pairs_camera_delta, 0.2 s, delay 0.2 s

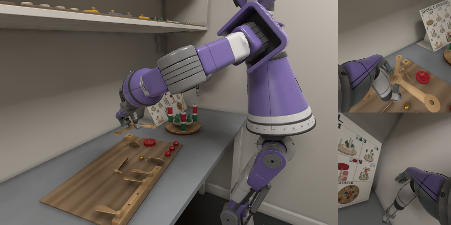R 198 -168 1455, -1 72 69, -13 -69 71, 96, tips 15 -12 123, 21 106 124, 4 106 125, -13 107 122. L -161 69 872, 22 83 52, 76 18 -62, 18, tips 17 -24 107, 17 -68 108, 6 -45 62, -11 -43 56. Base. Camera 501, -4 -94 -33

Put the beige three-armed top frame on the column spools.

R: position x=+0 y=+0 z=+0 thumb thumb_x=+0 thumb_y=+0 thumb_z=+0 index index_x=+0 index_y=+0 index_z=+0 ring ring_x=+0 ring_y=+0 ring_z=+0 | L: position x=+39 y=-44 z=+44 rotation rx=+0.5 ry=+16.4 rz=+5.4 grip=-15 thumb thumb_x=-1 thumb_y=-2 thumb_z=-1 index index_x=+1 index_y=+4 index_z=-1 middle middle_x=+0 middle_y=+1 middle_z=+2 ring ring_x=+1 ring_y=+1 ring_z=+1 | base forward=+0 left=+0 turn_left=+0.0
